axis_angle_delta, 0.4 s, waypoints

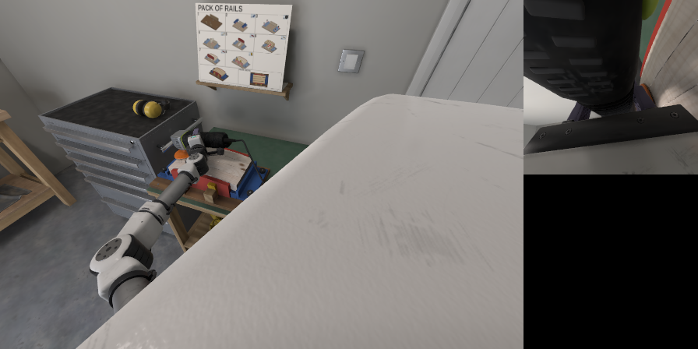R 913 -507 183, 76 -64 -12, -18 -4 -98, 61. Base. Head -52 42. Camera 223 -66 666, 46 -58 -67, -79 -62 0

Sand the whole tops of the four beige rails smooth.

position: -2.3 -0.9 0.4; rotation: 0.57 0.39 -0.72 0.7; gripper: 5.1
base: 0.0 0.0 0.0
head: 0.3 0.1
